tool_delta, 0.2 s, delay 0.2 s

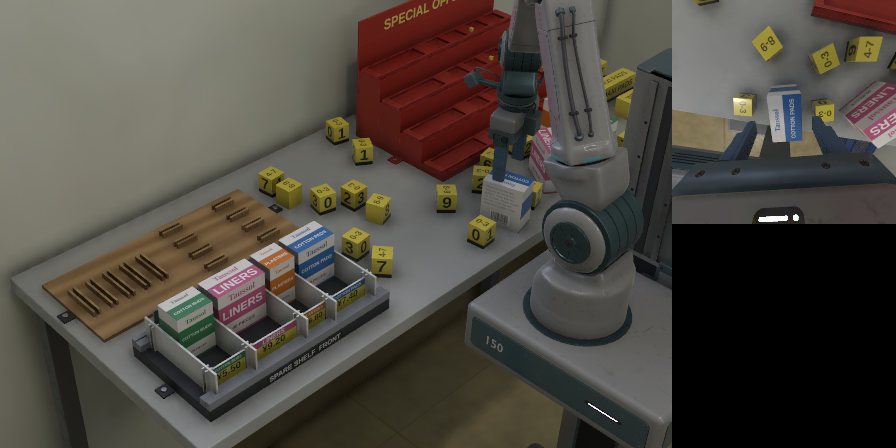R 313 997 1575, 0 100 0, 52 0 86, 74. Base. Camera 1115, 0 58 81, 100 0 0

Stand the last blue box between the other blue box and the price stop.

R499503505500500501500 B500500500
